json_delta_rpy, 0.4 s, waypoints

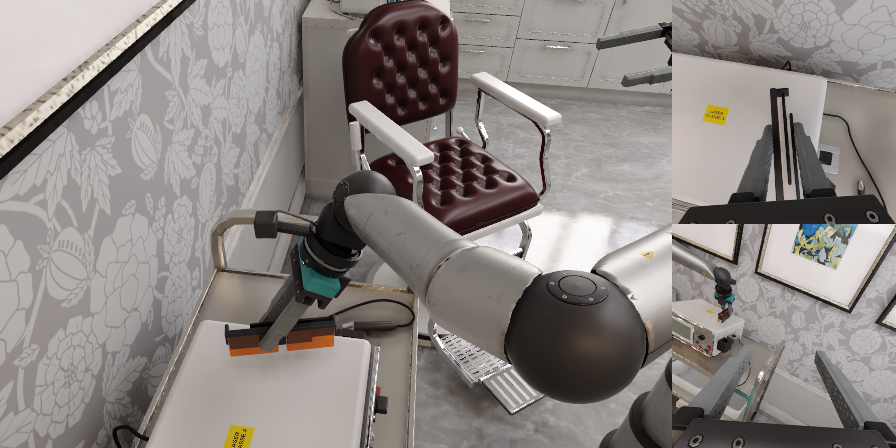R 339 -85 1279, 50 85 -17, 86 -45 25, 80. L 367 538 1056, 24 44 -86, 88 -48 0, 24. Camera -47 753 1609, 61 -47 -63, -60 -80 2

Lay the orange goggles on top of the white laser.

{"right": {"position": {"x": 0.4, "y": -0.2, "z": -0.2}}, "left": {"position": {"x": -1.0, "y": 1.1, "z": -19.8}, "rotation": {"roll": 0.1, "pitch": 0.0, "yaw": 0.2}, "grip": 0.00}}
